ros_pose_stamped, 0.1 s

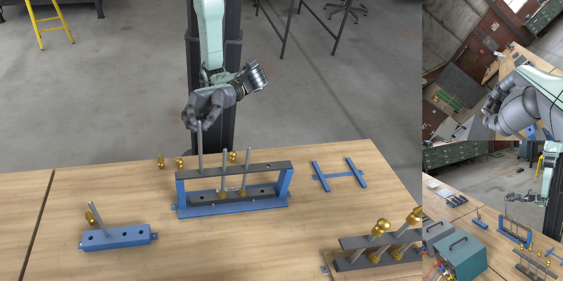R 595 51 371, 99 -4 -10, -4 -100 -1, 7, tips 20 43 149, 31 69 150, 8 69 149, -14 51 67. Camera 1143 149 881, -69 -9 -72, -13 99 1
pose: {position: {x: 0.5953, y: 0.0506, z: 0.3712}, orientation: {x: 0.742, y: -0.017, z: 0.670, w: 0.010}}
gripper: {position: 0.0074}
thumb: {thumb_x: 0.0200, thumb_y: 0.0428, thumb_z: 0.1486}
index: {index_x: 0.0307, index_y: 0.0691, index_z: 0.1498}
middle: {middle_x: 0.0077, middle_y: 0.0694, middle_z: 0.1495}
ring: {ring_x: -0.0143, ring_y: 0.0514, ring_z: 0.0672}

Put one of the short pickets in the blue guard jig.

pose: {position: {x: 0.5946, y: 0.0499, z: 0.3591}, orientation: {x: 0.743, y: -0.017, z: 0.669, w: 0.010}}
gripper: {position: 0.0000}
thumb: {thumb_x: 0.0224, thumb_y: 0.0520, thumb_z: 0.1462}
index: {index_x: 0.0298, index_y: 0.0643, index_z: 0.1483}
middle: {middle_x: 0.0074, middle_y: 0.0649, middle_z: 0.1476}
ring: {ring_x: -0.0143, ring_y: 0.0514, ring_z: 0.0671}
